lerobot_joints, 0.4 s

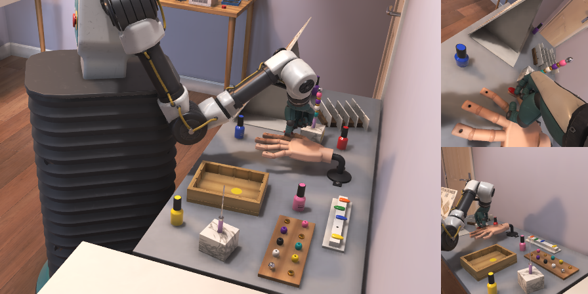R joints 24 1 107 25 -106 -42, 480 -175 67, -8 -11 -99, 60 79 -14, 10, tips 17 29 106, 18 64 109, 6 44 74, -10 40 66, -21 39 59. Torso joints 295. Camera -131 -1349 761, 28 82 -50, 96 -28 7
{"j1.pos": 23.6, "j2.pos": 1.3, "j3.pos": 106.6, "j4.pos": 24.8, "j5.pos": -105.8, "j6.pos": -41.9, "grip.pos": 11, "thumb_x.pos": 17.5, "thumb_y.pos": 28.6, "thumb_z.pos": 106.2, "index_x.pos": 17.5, "index_y.pos": 63.9, "index_z.pos": 108.6, "middle_x.pos": 6.5, "middle_y.pos": 43.9, "middle_z.pos": 73.8, "ring_x.pos": -9.6, "ring_y.pos": 40.1, "ring_z.pos": 65.7, "little_x.pos": -21.0, "little_y.pos": 39.3, "little_z.pos": 59.4, "t1.pos": 294.7}

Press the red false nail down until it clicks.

{"j1.pos": 19.9, "j2.pos": 8.4, "j3.pos": 114.8, "j4.pos": 29.3, "j5.pos": -99.8, "j6.pos": -26.1, "grip.pos": 16, "thumb_x.pos": 17.7, "thumb_y.pos": 28.5, "thumb_z.pos": 106.8, "index_x.pos": 16.1, "index_y.pos": 71.3, "index_z.pos": 111.6, "middle_x.pos": 6.4, "middle_y.pos": 43.6, "middle_z.pos": 73.4, "ring_x.pos": -9.6, "ring_y.pos": 40.1, "ring_z.pos": 65.8, "little_x.pos": -21.6, "little_y.pos": 39.3, "little_z.pos": 59.6, "t1.pos": 294.7}
